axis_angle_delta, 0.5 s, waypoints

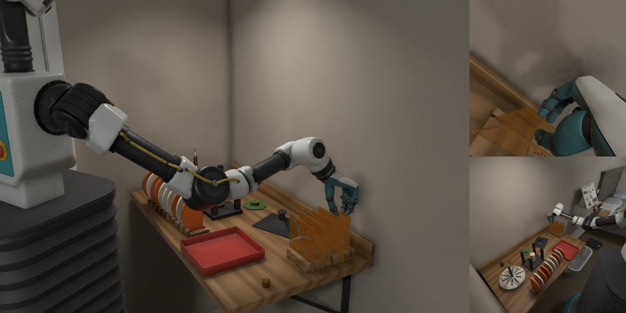R 526 -622 132, -9 -15 -98, 85 -53 0, 15, tips 15 32 124, 24 62 126, 7 62 125, -10 40 66, -22 39 60. Base. Camera -608 -968 666, 81 50 -30, 52 -85 -1

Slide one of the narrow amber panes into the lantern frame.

position: 0.0 -0.1 0.0; rotation: -0.92 -0.35 -0.18 0.1; gripper: 0.1; thumb: 0.1 1.1 -0.2; index: -0.2 -0.7 -0.2; middle: -0.2 -0.7 -0.3; ring: 0.0 0.0 0.0; little: 0.0 0.0 0.0
base: 0.0 0.0 0.0
